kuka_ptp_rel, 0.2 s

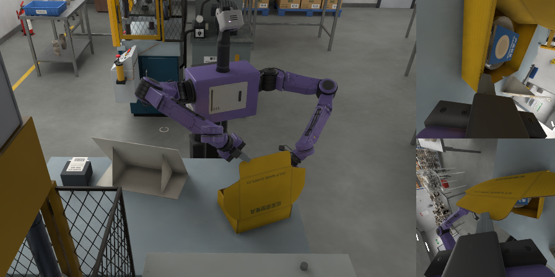R joints 130 38 46 87 6 -68 32, 552 -101 1175, -1 71 -70, 3 -70 -71, 0. L joints 91 57 58 109 -39 -36 27, 443 110 915, 1 -71 -70, 1 -70 71, 0. Torso joints 825. Base. Camera 1567 -653 2047, -77 30 -56, 35 94 1

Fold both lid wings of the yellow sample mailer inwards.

R: PTP_REL {A1 0.11, A2 1.33, A3 -0.60, A4 2.85, A5 -1.54, A6 2.31, A7 -0.85}
L: PTP_REL {A1 0.01, A2 -0.23, A3 -0.01, A4 -0.19, A5 0.25, A6 -0.20, A7 0.26}
